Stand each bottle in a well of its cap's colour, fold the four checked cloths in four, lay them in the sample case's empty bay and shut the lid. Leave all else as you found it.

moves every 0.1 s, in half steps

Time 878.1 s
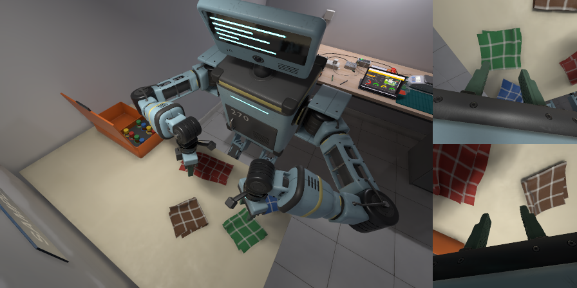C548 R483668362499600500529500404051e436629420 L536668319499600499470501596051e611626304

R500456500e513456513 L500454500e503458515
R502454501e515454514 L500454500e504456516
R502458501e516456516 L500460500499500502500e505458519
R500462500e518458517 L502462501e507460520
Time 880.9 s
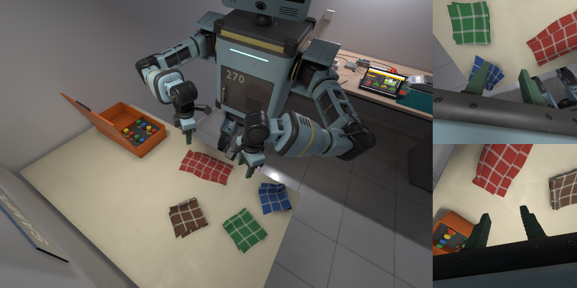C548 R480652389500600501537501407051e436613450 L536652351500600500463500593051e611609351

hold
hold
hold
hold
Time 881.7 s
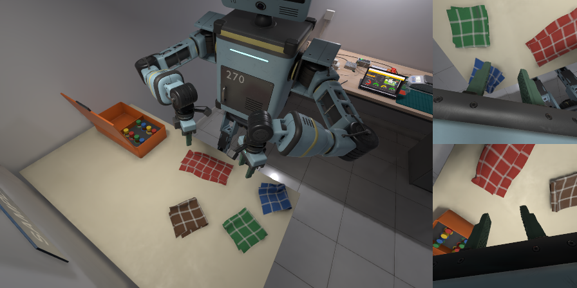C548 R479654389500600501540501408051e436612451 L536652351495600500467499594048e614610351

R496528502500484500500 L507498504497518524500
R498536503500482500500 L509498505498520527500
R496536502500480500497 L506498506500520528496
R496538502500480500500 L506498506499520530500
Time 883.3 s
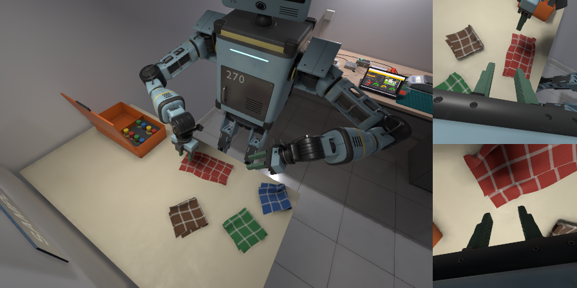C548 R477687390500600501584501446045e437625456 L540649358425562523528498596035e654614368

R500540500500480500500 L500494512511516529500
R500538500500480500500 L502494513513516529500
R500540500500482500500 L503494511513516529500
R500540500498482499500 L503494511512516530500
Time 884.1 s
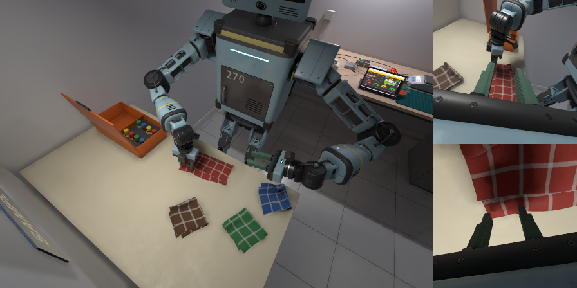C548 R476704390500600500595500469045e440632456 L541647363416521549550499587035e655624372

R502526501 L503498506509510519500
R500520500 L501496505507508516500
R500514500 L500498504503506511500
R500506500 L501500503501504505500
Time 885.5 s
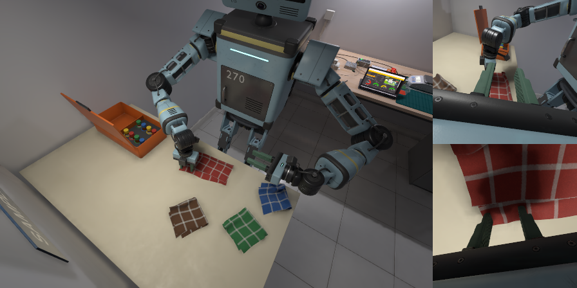C548 R477710390500600500595500469044e442634456 L542647364417510555555500584035e652629373

hold
R499506502502500501493
hold
hold
hold
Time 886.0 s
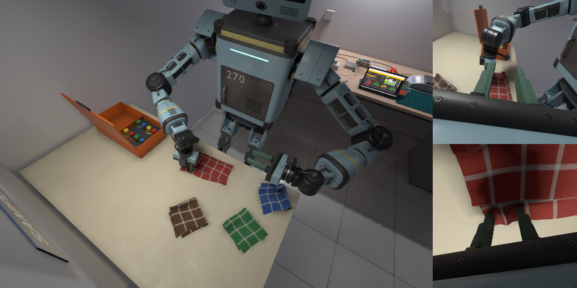C548 R477710390500600500595500469038e442634456 L542647364417510555555500584035e652629373

R499506502500500500496 L498498499
hold
hold
hold
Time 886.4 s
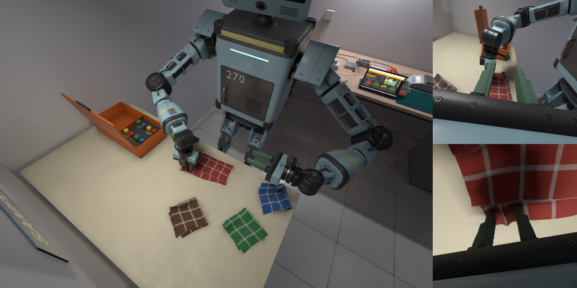C548 R477710390501600499595499469034e441635456 L541647364417510555555500584035e652629373

R499506502502500501494
hold
R498508503
hold
R498506503502500501496
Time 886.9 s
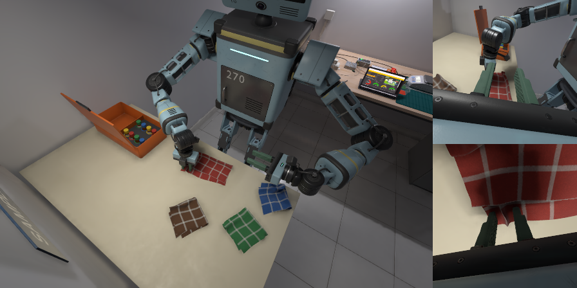C548 R477710390501600500595499469028e442635456 L541647364417510555555500584035e652629373

hold
R499508502
hold
R499508502502500501494
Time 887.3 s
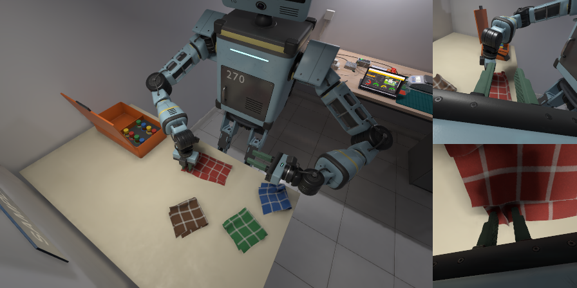C548 R477710390500600500595500469019e442635456 L541647364417510555555500584035e652629373

R499506502
hold
hold
R498508503500500500496
hold
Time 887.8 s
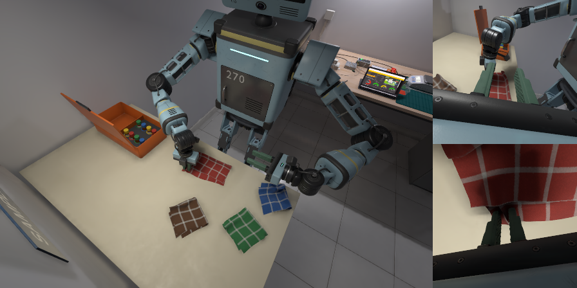C548 R477710390500600500595500469015e442635456 L541647364417510555555500584035e652629373

hold
hold
R498506503502500501493
R498506503502500501493
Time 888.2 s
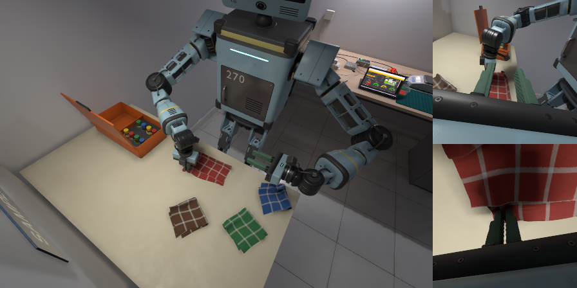C548 R477710390500600500595500469006e442635456 L541647364417510555555500584035e652629373

R499508502502498501495
hold
R499506502500500500500
hold
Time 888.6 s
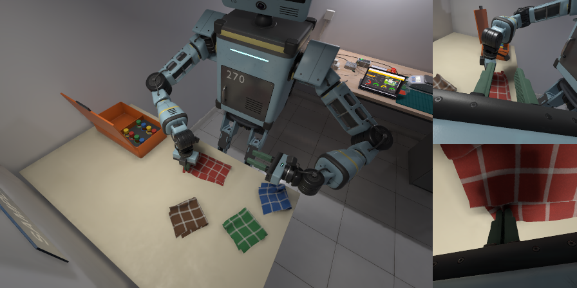C548 R477710390500600500595500470002e442634456 L541647364417510555555500584035e652629373

R499508502
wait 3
R501494503
R502478504
R505456503
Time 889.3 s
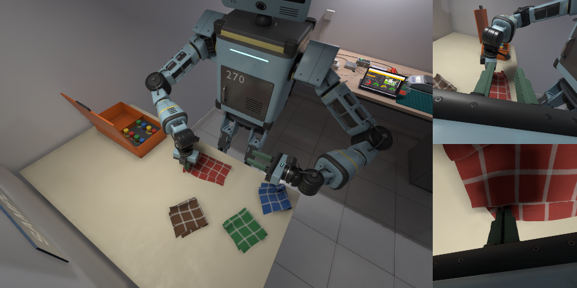C548 R477708391500600500595500470002e441634456 L541647364417510555555500584035e652629373

R507442504
R510436503
R512434503500498500500
R513432501499494502500
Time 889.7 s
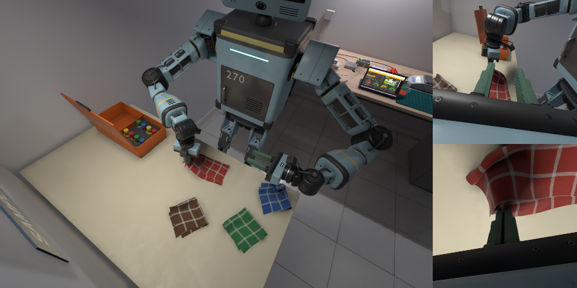C548 R479694391500600499596500471002e438628456 L541646364417510555555500584035e652629373

R515434502497492501500
R517434498496492500500
R519432499496490500500
R519434499497490501500
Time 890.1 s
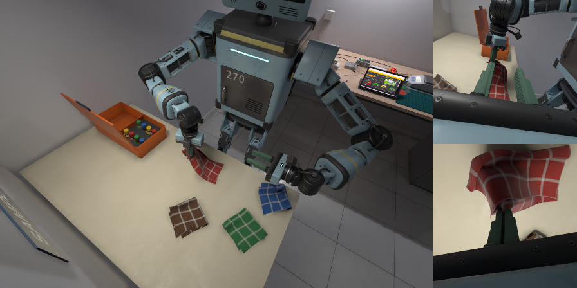C548 R483679391499600496597500477002e436622455 L541647364417510555555500584035e652629373

R519434499497492501500
R516434500497492501500
R512432503495490501500
R511432504495488501500
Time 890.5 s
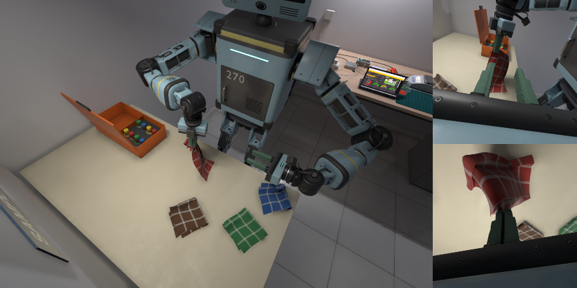C548 R486664392498600493599500484002e435615453 L541647364417510555555500584035e652629373

R509432505496486500500
R507432504497484498500
R504432505494484499500e490460501
R504432505494482499500
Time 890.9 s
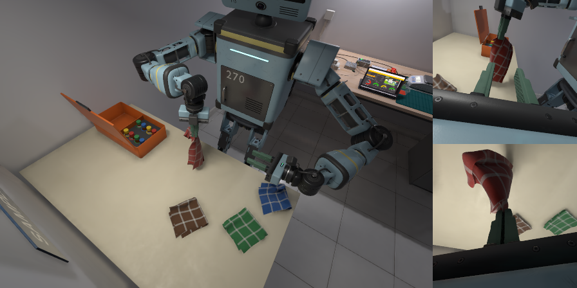C548 R488649393500599488600500495002e433608453 L541647364417510555555500584035e652629373

R507430504494482499500
R507430504494482499500
R507432504494484499500
R504432505496484500500
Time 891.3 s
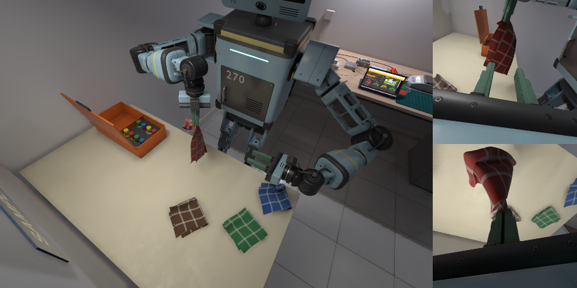C548 R489634394502599483600499508002e432600453 L541647364417510555555500584035e652629373

R504432505496482500500
R507430504494482499500
R505430503494484499500e499450506
R505432503496484500500e498440511
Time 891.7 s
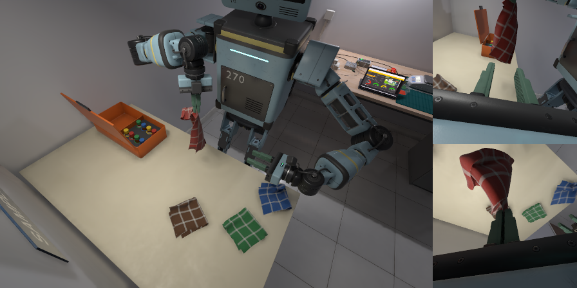C548 R490619395505598479598499521002e432591453 L541647364417510555555500584035e652629373

R503436502496484500500e499450509
R503446502497486498500
R503456502497488498500
R502464501496492500500
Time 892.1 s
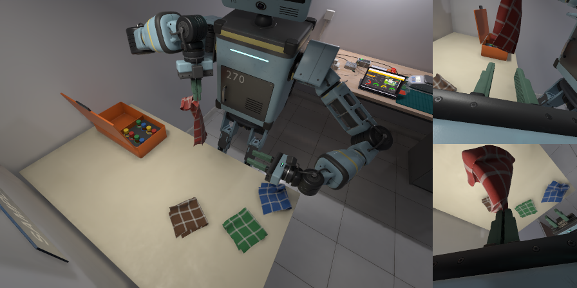C548 R491606396508597477595500531002e432583454 L541647364417510555555500584035e652629373

R502476501498494499500
R502488501500496500500
hold
hold
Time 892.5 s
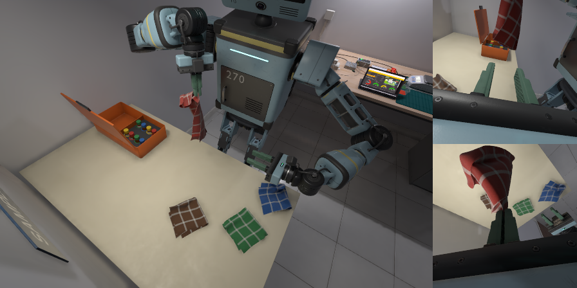C548 R491603396509597476594500534002e433582454 L541647364417510555555500584035e652629373

hold
hold
hold
hold
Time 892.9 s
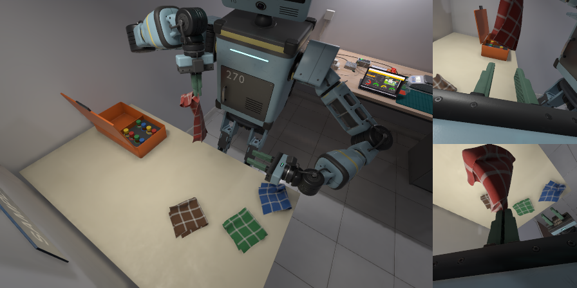C548 R491603396509597476594500534002e433582454 L541647364417510555555500584035e652629373

hold
hold
hold
hold
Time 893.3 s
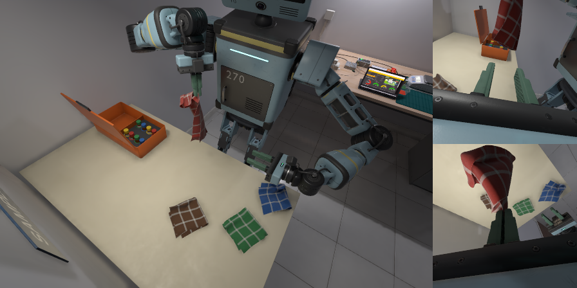C548 R491603396509597476594500534002e433582454 L541647364417510555555500584035e652629373

hold
hold
hold
hold
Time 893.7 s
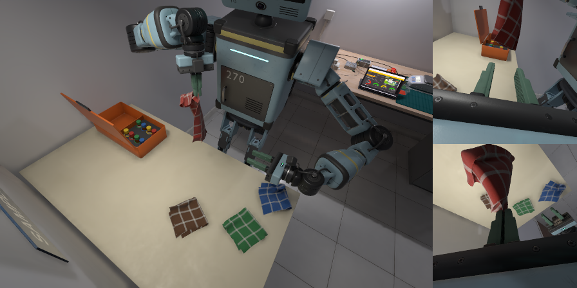C548 R491603396509597476594500534002e433582454 L541647364417510555555500584035e652629373

hold
hold
hold
hold
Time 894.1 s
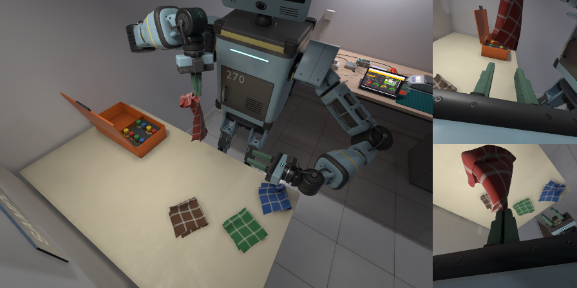C548 R491603396509597476594500534002e433582454 L541647364417510555555500584035e652629373

R499500497498500499500
R498500492492500498500
R497500485486502496500
R495502476478504494500
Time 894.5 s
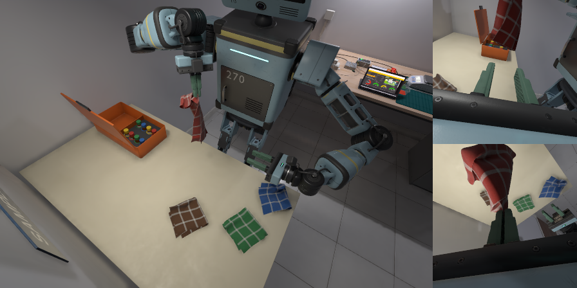C548 R491603394510595471594500533002e432583455 L541647364417510555555500584035e652629373

R493502468471504490500
R492502465465504489500
R494504466465506489500
R496504467465506489500
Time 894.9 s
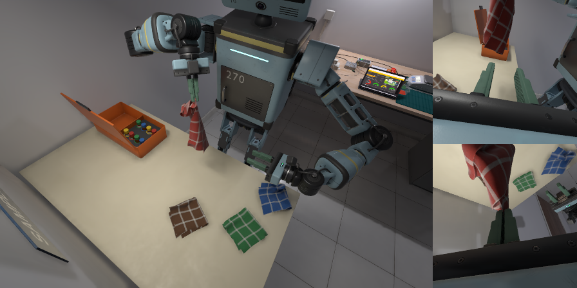C548 R489604387515585449596501529002e428590460 L541647364417510555555500584035e652629373

R497502470463506488500
R495502474462506489500
R495504476464504490500
R497504477463504492500
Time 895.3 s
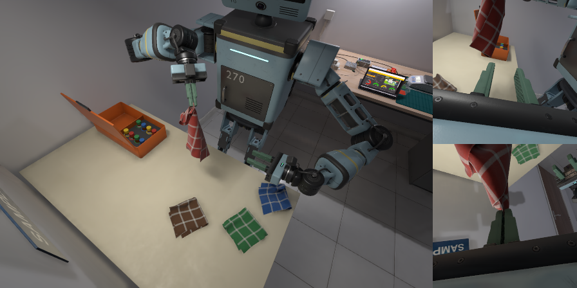C548 R488604381518566427597500525002e424599467 L541647364417510555555500584035e652629373

R496506479463506492500
R495506481463506492500
R497506482463506492500
R497506485465506493500
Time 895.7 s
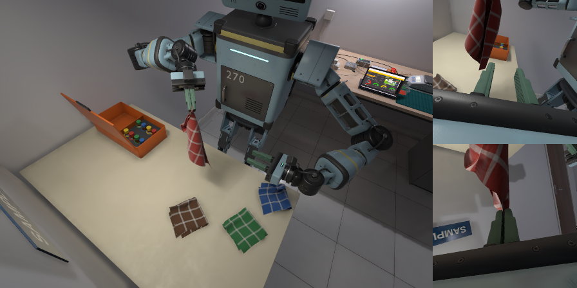C548 R487605377518543411598501520002e423610472 L541647364417510555555500584035e652629373

R498506487465504493500
R498506492469504493500
R499506495475504495500
R498502496481504496500
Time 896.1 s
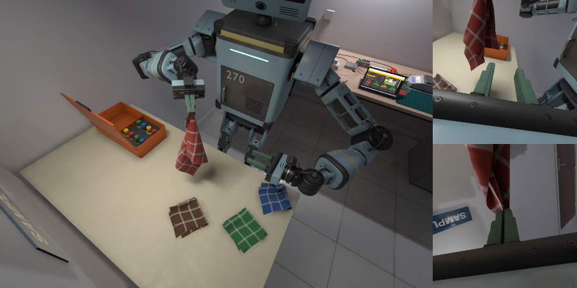C548 R487607375516521404599500517002e424622477 L541647364417510555555500584035e652629373

R499502497488502497500
R499502497494502499500
hold
hold
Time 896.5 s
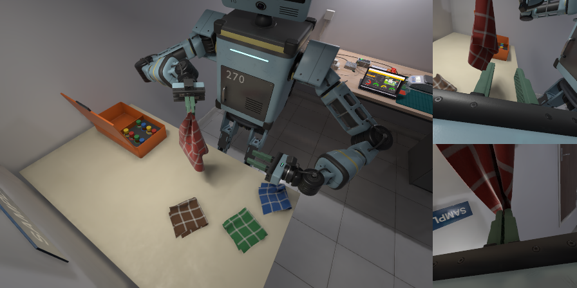C548 R487607374515515402599500515002e426626478 L541647364417510555555500584035e652629373

R500500500500500500500
hold
hold
hold
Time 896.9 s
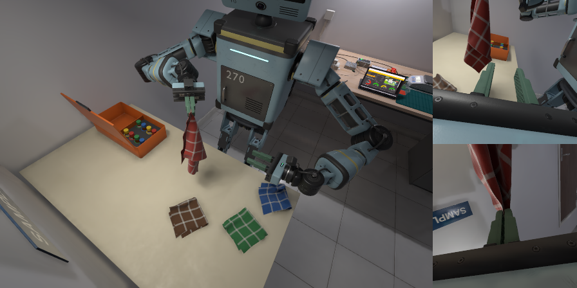C548 R487607374515515402599500515002e426626478 L541647364417510555555500584035e652629373

hold
hold
hold
hold
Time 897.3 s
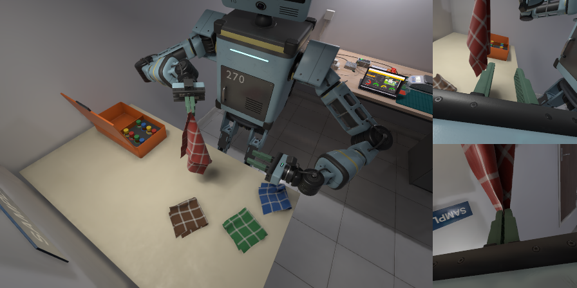C548 R487607374515515402599500515002e426626478 L541647364417510555555500584035e652629373

hold
hold
hold
hold
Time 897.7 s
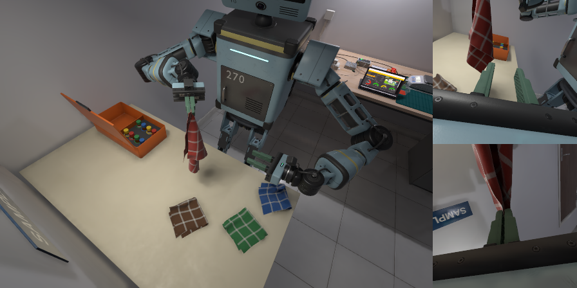C548 R487607374515515402599500515002e426626478 L541647364417510555555500584035e652629373

hold
hold
hold
hold
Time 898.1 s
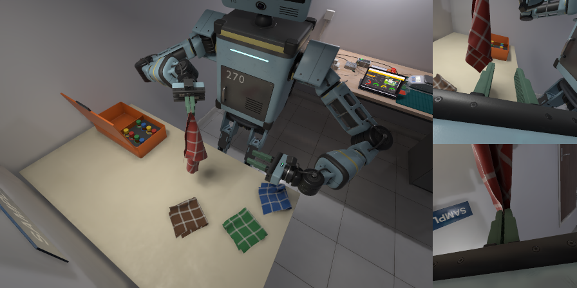C548 R487607374515515402599500515002e426626478 L541647364417510555555500584035e652629373

hold
hold
hold
hold
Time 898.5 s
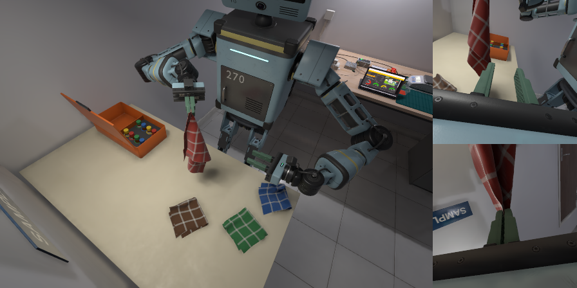C548 R487607374515515402599500515002e426626478 L541647364417510555555500584035e652629373

hold
hold
hold
hold
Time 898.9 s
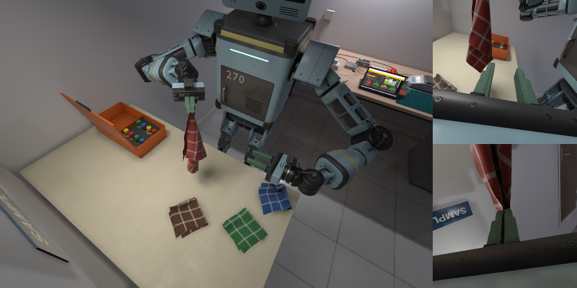C548 R487607374515515402599500515002e426626478 L541647364417510555555500584035e652629373

hold
hold
hold
hold
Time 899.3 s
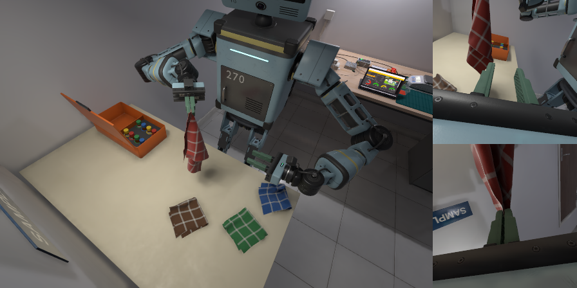C548 R487607374515515402599500515002e426626478 L541647364417510555555500584035e652629373

hold
hold
hold
hold
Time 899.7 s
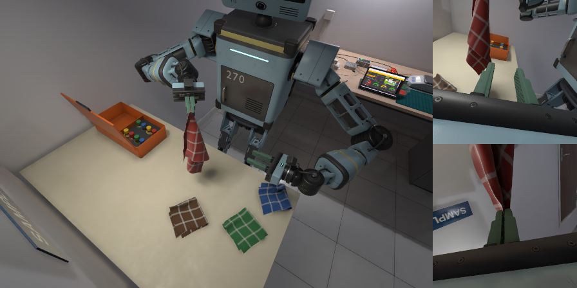C548 R487607374515515402599500515002e426626478 L541647364417510555555500584035e652629373

hold
hold
hold
hold
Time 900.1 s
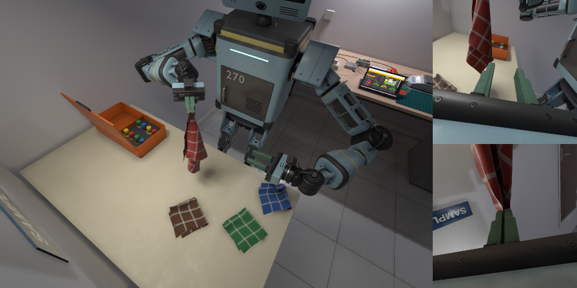C548 R487607374515515402599500515002e426626478 L541647364417510555555500584035e652629373

hold
hold
R501500503506498501500
R500498507512496503500
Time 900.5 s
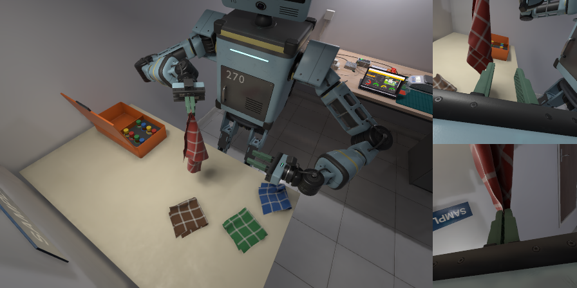C548 R487607374516517403599500516002e425625477 L541647364417510555555500584035e652629373

R500494512520496505500
R501494514526494506500
R502494517528492507500
R501494519530492508500
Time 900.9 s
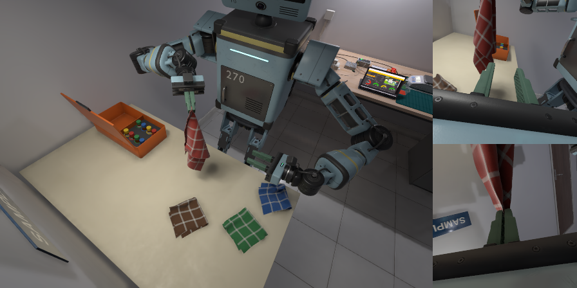C548 R487606377519534408598501520002e422613476 L541647364417510555555500584035e652629373

R501494519533492508500
R501494519533492508500
R502496520531492507500
R504496521531492507500
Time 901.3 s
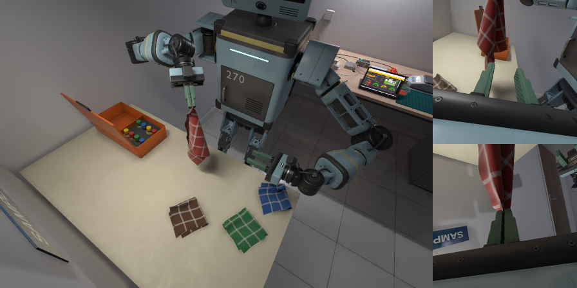C548 R487605382521555420596501527002e421602474 L541647364417510555555500584035e652629373

R504496521533492508500
R502496520532490509500
R501498522529490510500
R503498523529490510500
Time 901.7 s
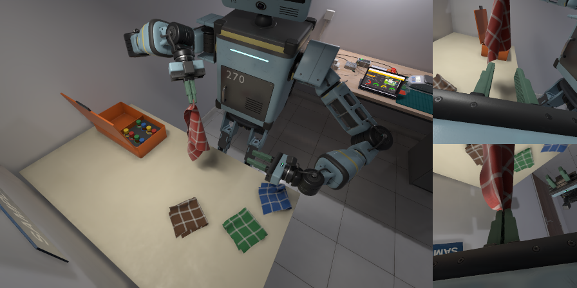C548 R488604386522572434595500533002e423593469 L541647364417510555555500584035e652629373

R501498522530490513500
R501498522530490513500
R501498522530490513500
R501496522527490513500
